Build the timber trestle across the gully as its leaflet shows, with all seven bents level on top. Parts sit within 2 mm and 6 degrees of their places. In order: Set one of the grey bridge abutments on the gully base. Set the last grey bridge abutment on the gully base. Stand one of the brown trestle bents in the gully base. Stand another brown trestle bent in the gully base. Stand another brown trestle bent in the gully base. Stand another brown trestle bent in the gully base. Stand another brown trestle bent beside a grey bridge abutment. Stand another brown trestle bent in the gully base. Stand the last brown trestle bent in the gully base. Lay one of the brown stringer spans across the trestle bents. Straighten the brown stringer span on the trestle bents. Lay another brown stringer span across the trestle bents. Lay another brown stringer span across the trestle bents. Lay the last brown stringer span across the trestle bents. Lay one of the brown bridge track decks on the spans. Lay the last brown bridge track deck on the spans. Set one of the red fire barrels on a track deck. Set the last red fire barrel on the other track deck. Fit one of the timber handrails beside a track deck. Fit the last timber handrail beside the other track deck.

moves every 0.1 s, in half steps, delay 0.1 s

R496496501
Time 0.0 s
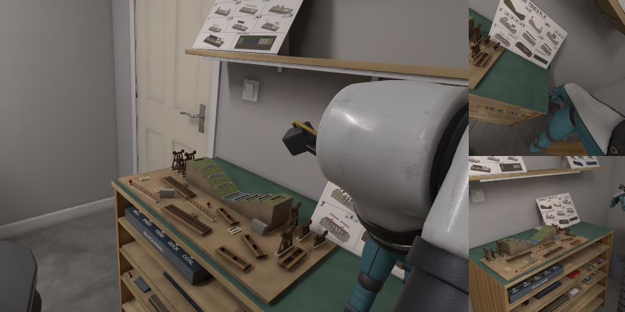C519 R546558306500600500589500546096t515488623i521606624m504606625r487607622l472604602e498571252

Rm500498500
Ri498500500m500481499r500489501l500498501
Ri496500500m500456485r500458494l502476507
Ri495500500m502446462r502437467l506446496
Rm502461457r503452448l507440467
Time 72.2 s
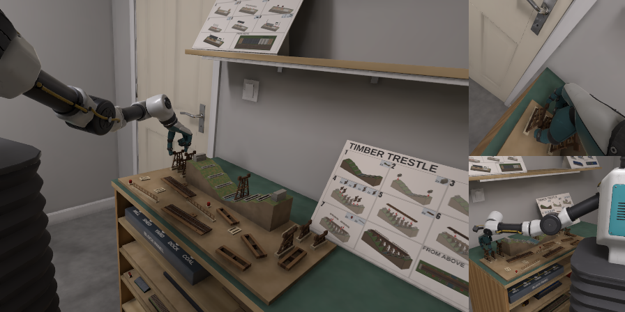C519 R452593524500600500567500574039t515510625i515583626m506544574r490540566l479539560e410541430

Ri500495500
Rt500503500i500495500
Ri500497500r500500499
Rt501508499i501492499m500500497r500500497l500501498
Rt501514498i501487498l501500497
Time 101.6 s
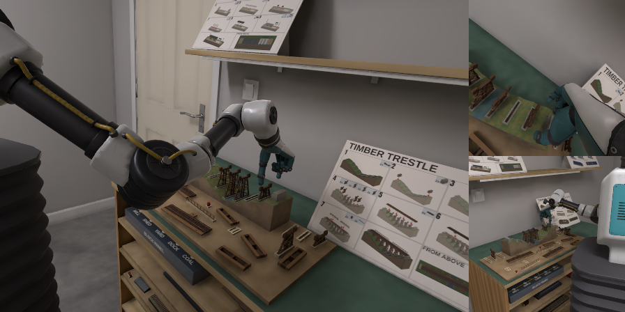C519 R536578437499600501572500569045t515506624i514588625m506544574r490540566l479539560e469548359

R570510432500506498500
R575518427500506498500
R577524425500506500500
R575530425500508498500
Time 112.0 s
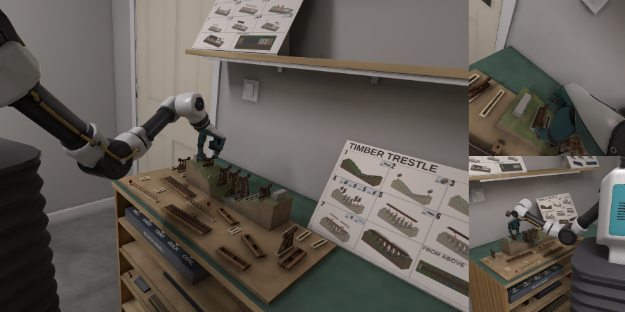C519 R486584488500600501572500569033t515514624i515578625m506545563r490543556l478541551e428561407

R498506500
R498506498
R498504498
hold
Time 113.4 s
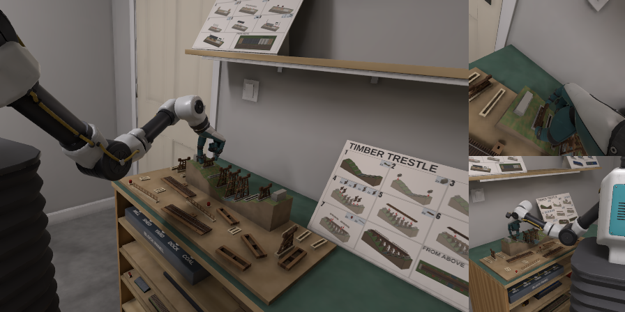C519 R486586488500600501572499569034t515513624i515579625m506545563r490543556l478541551e428562407

Rt500494500i500507500m500499503r500499502l500499502
Rt500496500m500500506r500500504l500499504
Ri500503500m500499507r500499504l500499503
Rm500500506r500497504l501499505
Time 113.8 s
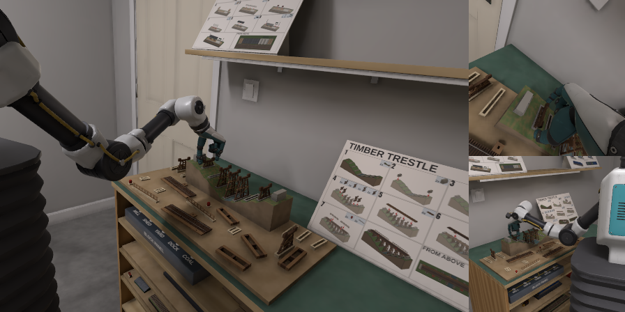C519 R486586488500600500572500569043t515507624i515586625m506544566r490543558l478540553e428562407

Rm500500505r500497504
Rm500500503r500499505l501499504
R498494500l500500502
Rr500500502l500500501
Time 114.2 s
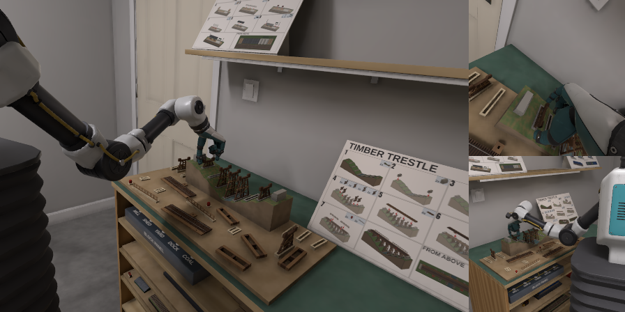C519 R486586488500600500572500569043t515507624i515586625m506544573r490540564l479539558e428562407

R496486501r500500501
R496472499
R494458503t500498500i500502500
R489454508500502500500
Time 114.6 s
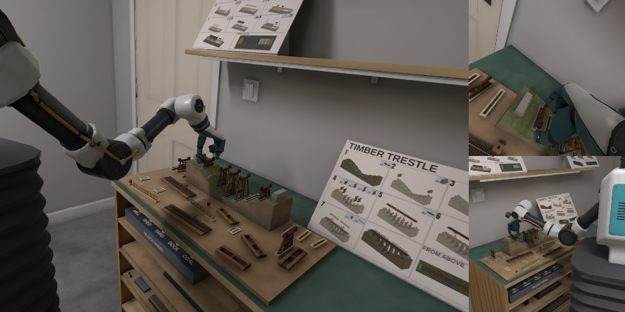C519 R486584489500600501572500569043t515507624i515586625m506544574r490540566l479539559e428562407

R474460525t500499500
R455476546498504500500
R438492565498506500500
R427506577500506500500
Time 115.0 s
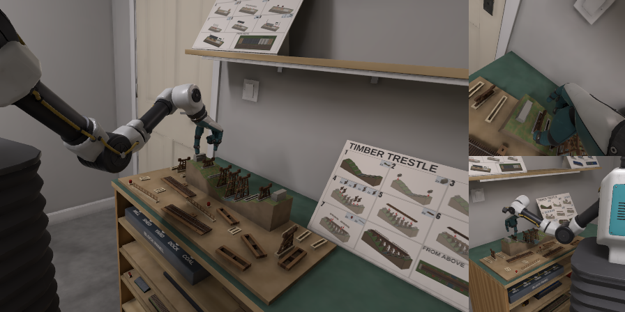C519 R482577493500600500573500568046t515505624i515588625m506544574r490540566l479539559e425558413

R426518579500506500500
R426526579500506498500
R431534574500506498500
R441540562502506500500
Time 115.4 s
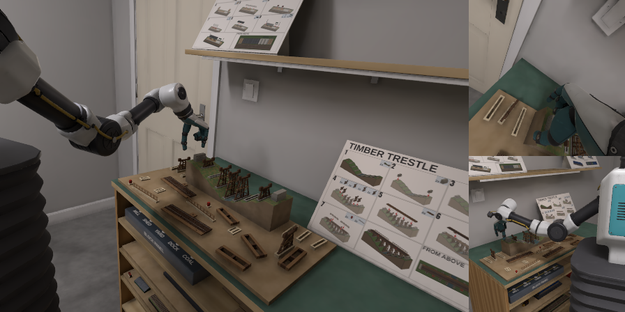C519 R468581508500600499576501565046t515505624i515588625m506544574r490540566l479539559e415551422

R456542544502504500500
R475538522
R491526506
R498512498
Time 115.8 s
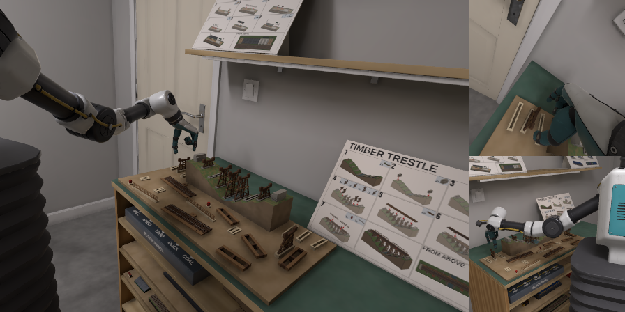C519 R459589518500600499578500563046t515505624i515588625m506544574r490540566l479539559e411545427

R498502498
hold
hold
hold
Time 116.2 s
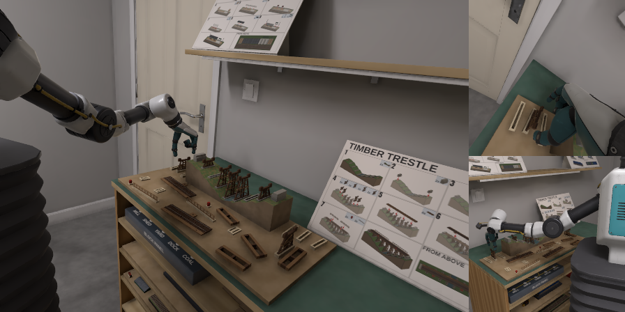C519 R459591518500600500578500563046t515505624i515588625m506544574r490540566l479539559e411545427

hold
R498494498
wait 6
R498508498t500504500i500497500
R496522499t500509500i500492500m500500498r500500498l500500498
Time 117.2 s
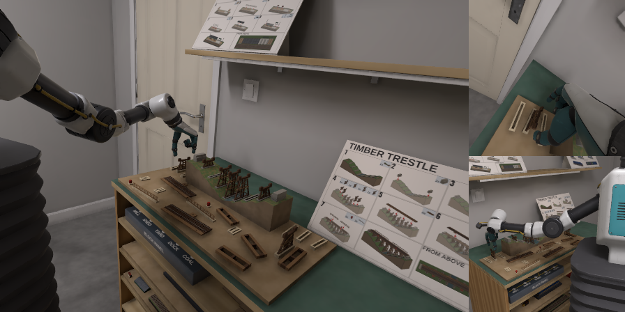C519 R459591518500600500578500563045t515506624i515588625m506544574r490540566l479539559e411545427

R495530497t500501500i500499500m500500501r500500501l501500500
R495526497m500500501r500500501l500500501
R497516496l500500501
Rt500498500
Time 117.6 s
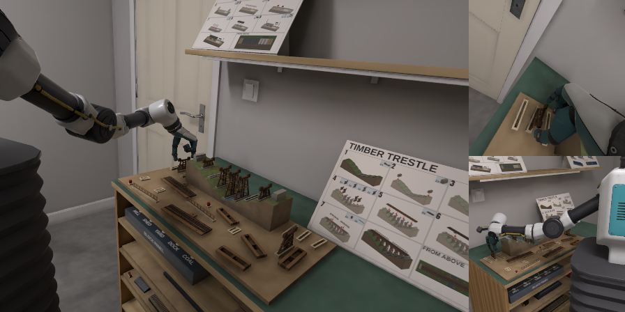C519 R459597518500600500578500563042t515508624i515586625m506544574r490540566l479539560e411546427

hold
R498496498
Rt500506500i500495500
hold
Ri500495500
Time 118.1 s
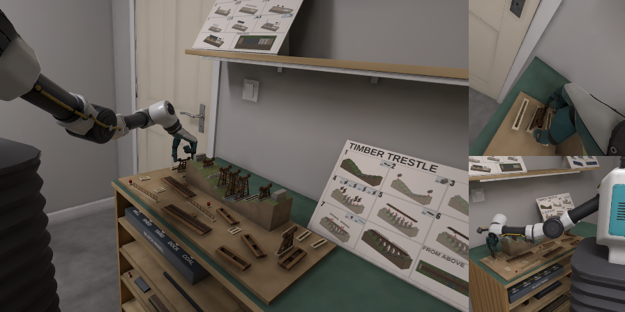C519 R459597518500600500578500563039t515510624i515583625m506544574r490540566l478539560e411546427

Rt500504500i500495500
Ri500495500
Rt500501500i500498500
Rt500507499i500493499m500500498r500500498l501500499
Rt501513499i501488499m500500497r500500497l501500497
R498490498t501514498i501487498m500500497r500500497
R498480498t501516498i502485498m500500497r500500497l501500497
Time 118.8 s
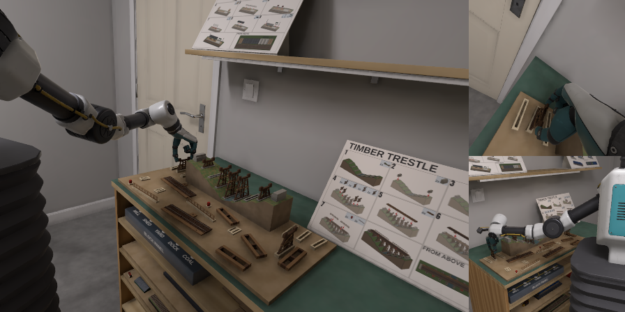C519 R459597518500600500578500563033t515513624i515579625m506544572r490540565l479539558e412546427

R496468499m500500497r500500497
R496456499m500500497r500500497l500500498
R498460498m500500497r500500497l500500498
R498474500
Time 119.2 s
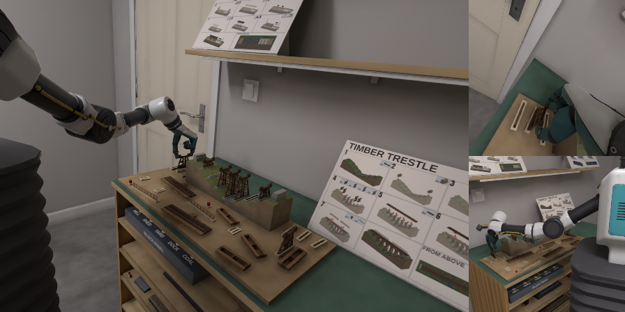C519 R459593518500600500578500563032t515514624i516579625m506544568r490540561l479539555e411546427

Rm500500497r500501497l500501498
hold
R498496498m500500497l500501498
R498492498
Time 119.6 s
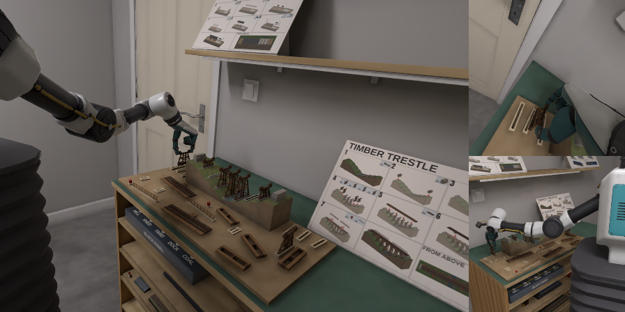C519 R459590518500600500578500563032t515514624i516579625m506544565r490541558l479540553e411545427

R499478496m500501498r499501499l500501499
R503460493
R511434482
R525418468500498500500r500502499
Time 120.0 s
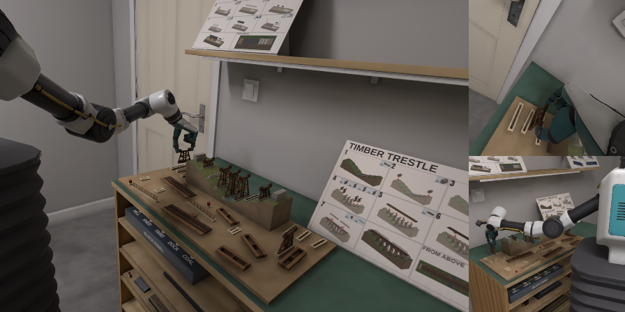C519 R460587518500600500578500563033t515514624i516579625m506545562r490541556l478541551e411545427

R540414449
R554422434500496500500
R565438425500496500500
R572452419498494500500
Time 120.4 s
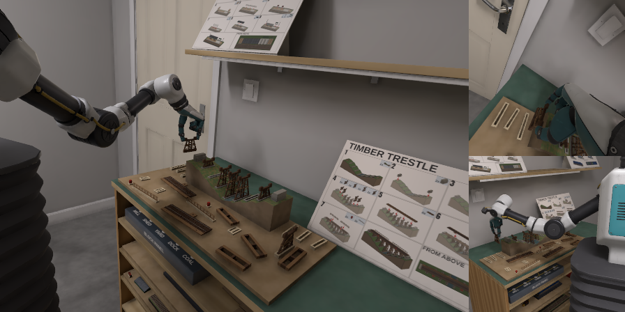C519 R467572509500600500577500564033t515514624i516579625m506545562r490543556l478541551e415548425

R575470415498494500500
R577484413
R573508413500496498500
R566528420500494498500
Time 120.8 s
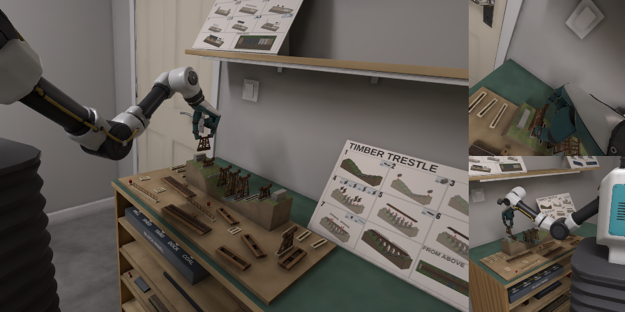C519 R482566493500600500574500567033t515514624i516579625m506545562r490543556l478541551e426554416

R549552439
R530566463
R511564482
R503548493
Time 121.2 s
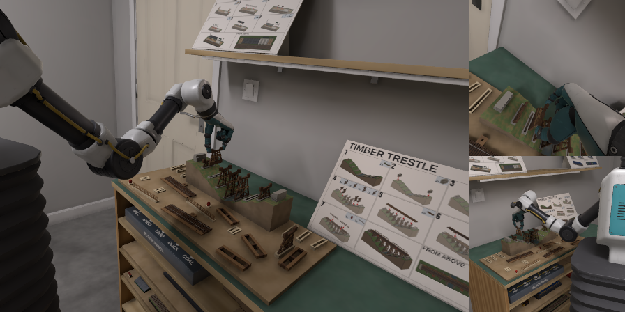C519 R493575481501600500573499569033t515514624i516579625m506545562r490543556l478541551e435561404

R498524498500500500500
hold
hold
hold
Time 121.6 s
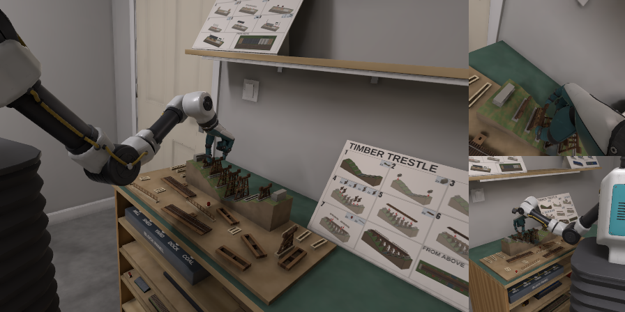C519 R494582480501600500573500569033t515514624i516579625m506545562r490543556l478541551e434563402

hold
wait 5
R498498498
R498500500
R498504500t502515498i500485498
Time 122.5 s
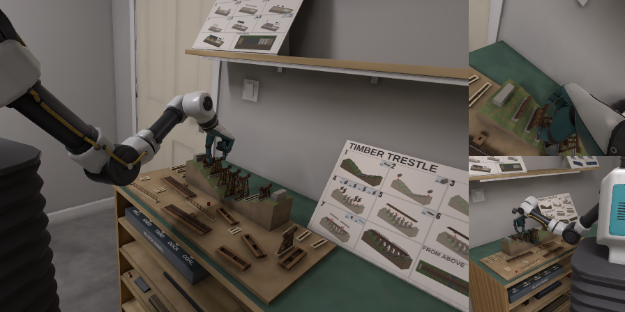C519 R494582480501600500573500569033t515514624i516579625m506545562r490543556l478541551e434563402

R498504498
R498504498
R498502498
R498502498
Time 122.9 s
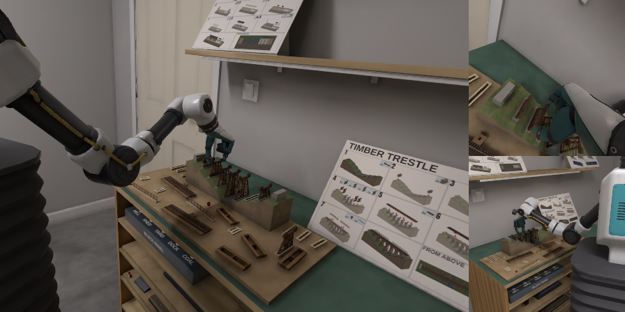C519 R494583480501600500573499569033t516514624i514579625m506545562r490543556l478541551e434563401

R496502499
R496504499
R496506499
R498508498
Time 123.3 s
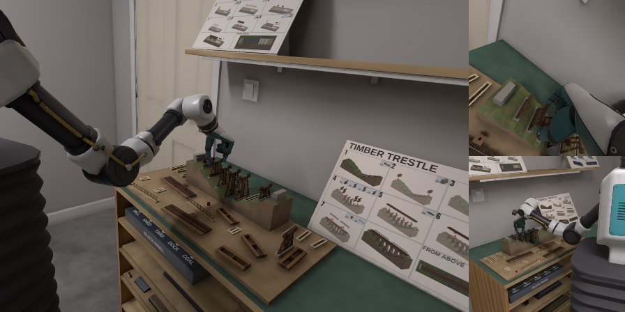C519 R494584480501600500573499569033t516514624i514579625m506545562r490543556l478541551e434563401

R498512498t499515498i502485498
R498494498
hold
Rt500514498i502487498
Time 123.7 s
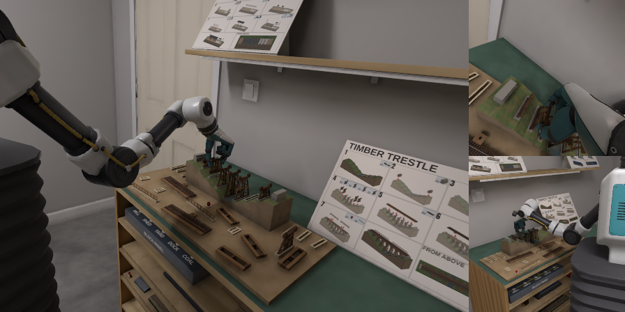C519 R494585480501600500573500569025t515519624i515573625m506545562r490543556l478541551e434564401

hold
hold
Rt501513498
R498500500
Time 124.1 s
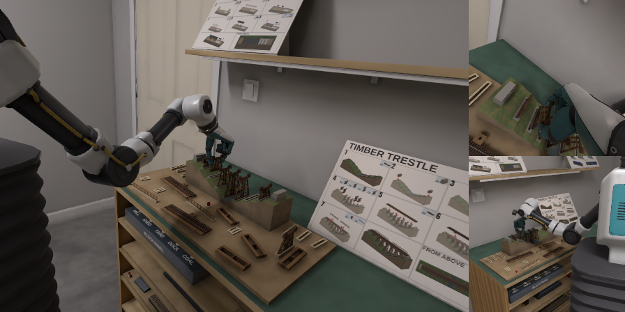C519 R494584480501600500573499569025t515519624i515573625m506545562r490543556l478541551e434563401

R498504500497500496500
R496508499497500494500
R496508499497498494500
R496508499497498494500
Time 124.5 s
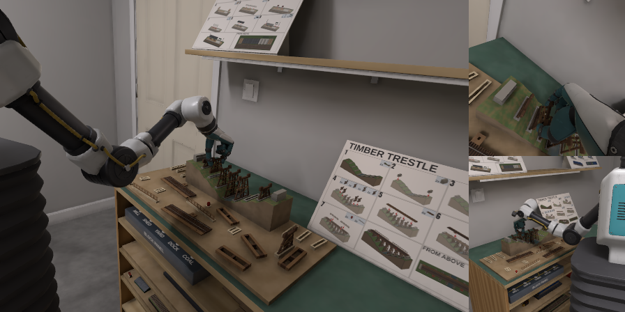C519 R494585480503600499572499569025t515519624i515573625m506545562r490543556l478541551e433564401

R496506501497498494500
R496504499
hold
hold
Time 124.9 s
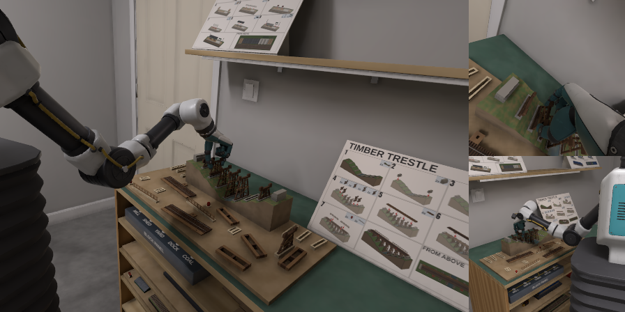C519 R493587480505600497572498570025t515519624i515573625m506545562r490543556l478541551e432564401

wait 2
R498496500
R498500500t502513498
R498502500
R498504498
R498502498
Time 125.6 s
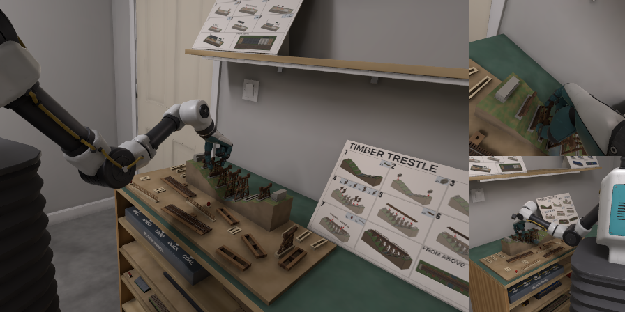C519 R494588481506600497572498570025t515519624i515573625m506545562r490543556l478541551e432564401

R498502498
R496502499
R496504499
R496504499
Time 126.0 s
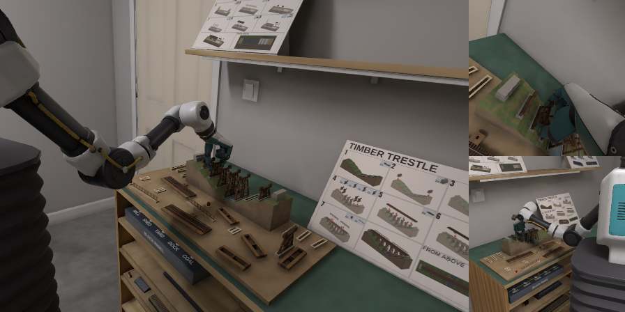C519 R494589480506600497572498570025t515519624i515573625m506545562r490543556l478541551e432565401

R498506498
R498504498
hold
hold
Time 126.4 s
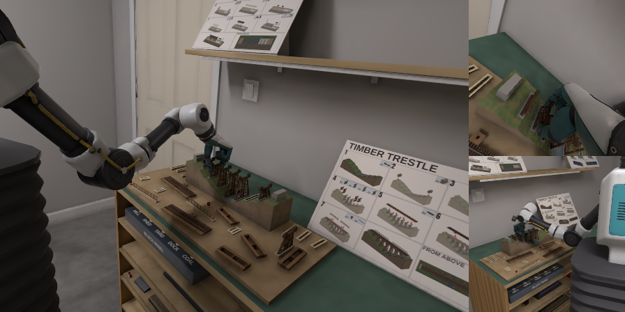C519 R494590480506600497572498570025t515519624i515573625m506545562r490543556l478541551e431565401

Rt501509499i501492499
R498498498t500502500i500498500
Rt500498500i500501500
Rt500496500i500503500
Rt500494500i500507500m500500501r500499501l500500501
Rt500488500i500514500m500499506r500498504l500500503
Rt500490500m500500507l500499503
Rt500494500i500506500m500500506r500499506l501498505
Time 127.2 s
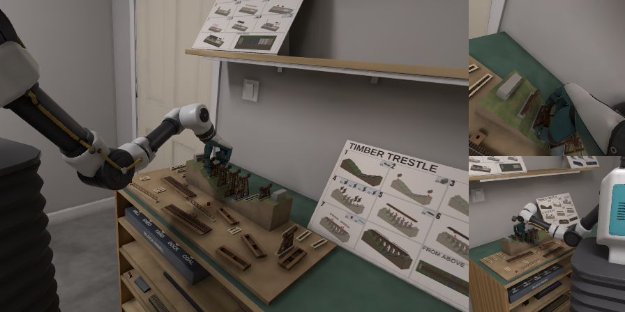C519 R494591480505600497572498570037t515511624i515583625m506544564r490542557l478541552e431565400

Rm500500506l500499503
Rr500499504l500500503
Rr500500502l500500502
R498494498m500500501r500500502
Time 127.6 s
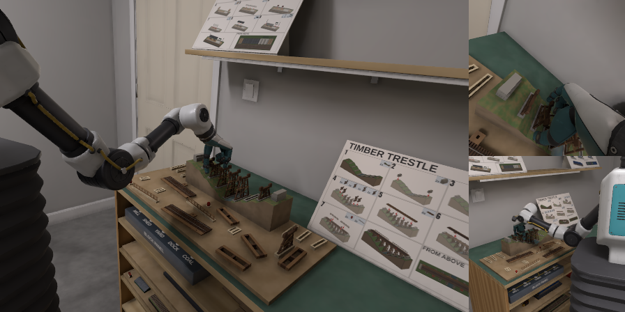C519 R494591480506600497572498570046t515505624i515589625m506544573r490540563l478540557e431565400

R498490498r500500502l501500501
R498482498l501500501
R498474500
R496466501l500499501
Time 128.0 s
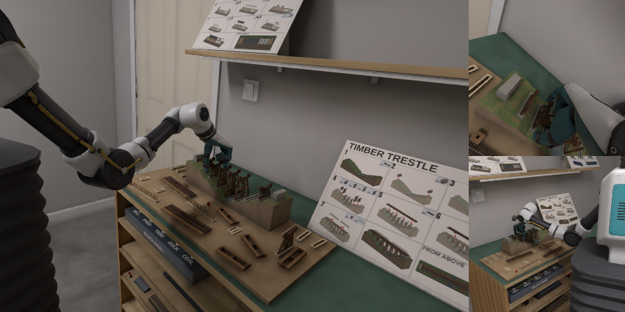C519 R494590480506600497572498570046t515505624i515589625m506544574r490540566l479540559e431565401

R496460499
R498456498
R501456496
R512460484500496500500
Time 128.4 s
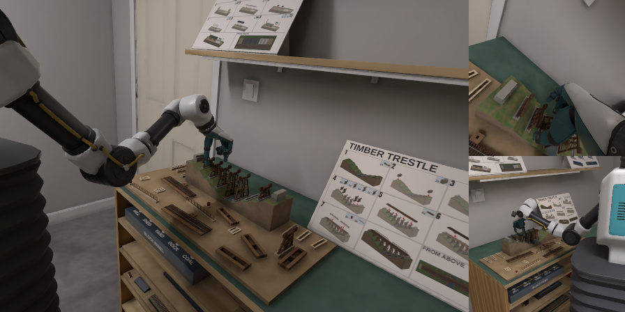C519 R493583480506600497572498570046t515505624i515589625m506544574r490540566l478539560e432563402

R520468472500492502500
R525486466500490502500
R518500473500490502500
R509504482
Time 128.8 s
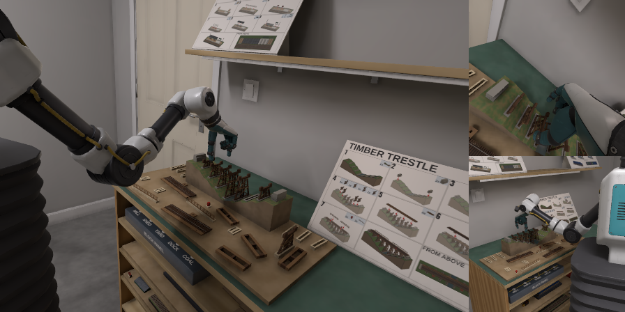C519 R497578476505600498569498573046t515505624i515589625m506544574r490540566l478539560e438562399

hold
hold
hold
hold
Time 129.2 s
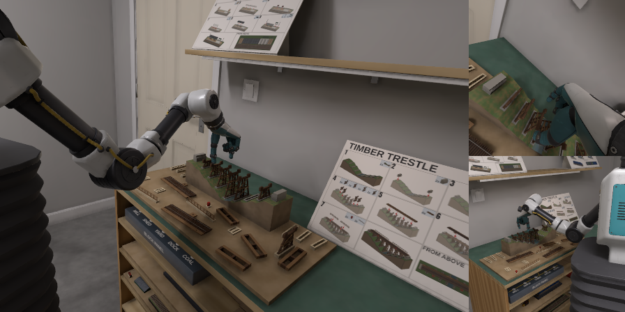C519 R499579474505600498567499575046t515505624i515589625m506544574r490540566l478539560e439563397

B500500498
B502499488
B505498472
B509497455
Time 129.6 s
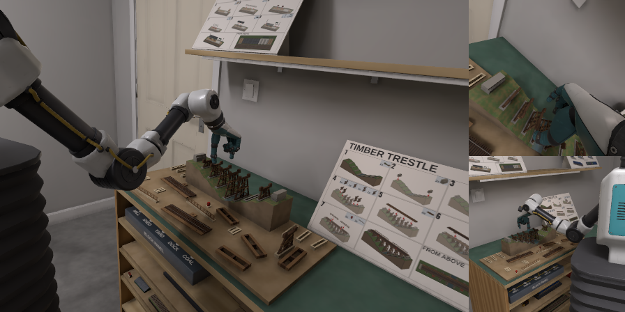C519 R500578473505600498568499574046t515505624i515589625m506544574r490540566l478539560e440563396

B511497442
B512496435
B512495433
B511495436
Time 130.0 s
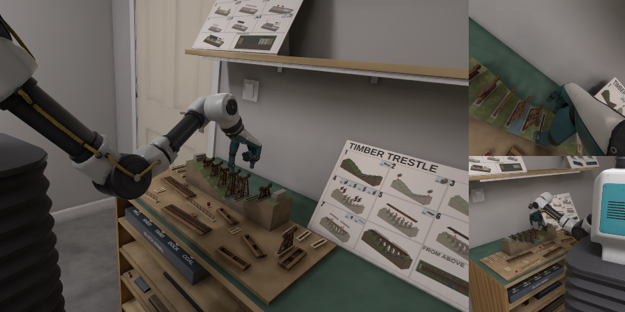C519 R517579453504600497578499562046t515505624i515589625m506544574r490540566l478539560e446563386

B509497446
B507498459
B504498476
hold
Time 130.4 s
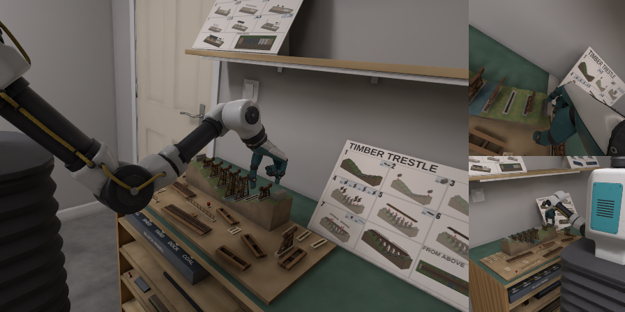C519 R531579428503600496588499548046t515505624i515589625m506544574r490540566l478539560e450563375

hold
hold
hold
hold
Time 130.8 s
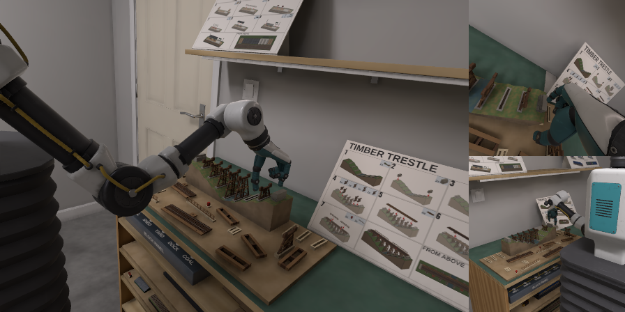C519 R532578426503600496588499547046t515505624i515589625m506544574r490540566l478539560e450563373

hold
hold
hold
R502490486500496500500
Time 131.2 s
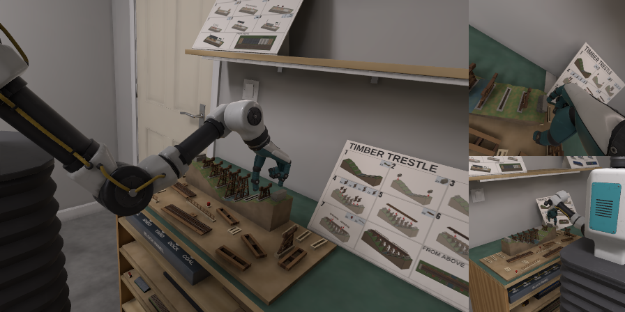C519 R532579426503600496588499547046t515505624i515589625m506544574r490540566l478539560e450563374

R509486470500492500500
R519490442502484502500
R526504423503478504500
R533516405505474503500
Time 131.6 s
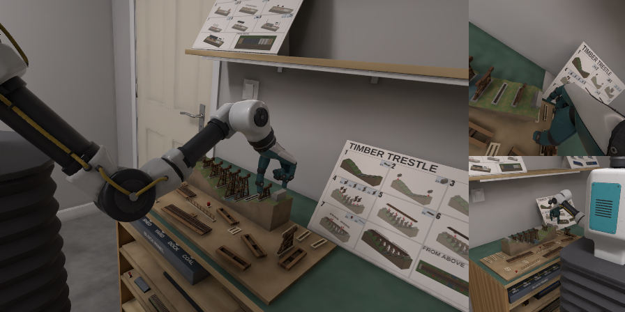C519 R535578419503600497585499553046t515505624i515589625m506544574r490540566l478539560e453562367

R537526403505472503500
R531530414503476504500
R524532433503482504500
R512532462502488502500
